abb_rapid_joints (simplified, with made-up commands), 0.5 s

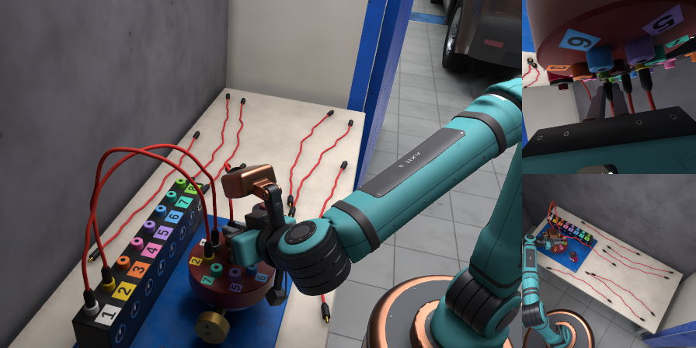R joints -37 3 110 -66 76 110, 670 211 153, 58 -67 -46, 76 65 0, 14. Base. Camera 600 834 704, 4 -83 -56, -99 -10 7
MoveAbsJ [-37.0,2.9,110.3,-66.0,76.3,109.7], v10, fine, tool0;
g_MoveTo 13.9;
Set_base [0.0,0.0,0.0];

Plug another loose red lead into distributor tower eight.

MoveAbsJ [-36.1,3.4,111.0,-63.9,74.1,109.4], v30, fine, tool0;
g_MoveTo 0.0;
Set_base [-0.1,-0.1,0.0];
